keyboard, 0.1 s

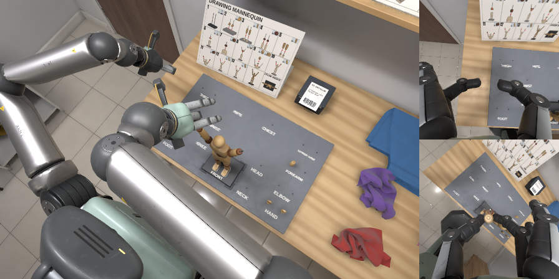R -110 599 257, 14 90 40, 93 -25 25, 11, tips 0 -16 144, 23 78 145, 0 13 146, -23 77 145. L -229 786 564, 28 87 41, 83 0 -56, 26, tips 0 23 129, 23 -100 132, 0 -21 131, -23 -103 129. Base. Camera 1049, -8 94 32, 100 9 0

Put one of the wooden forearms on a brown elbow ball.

R> d1 s1 x11
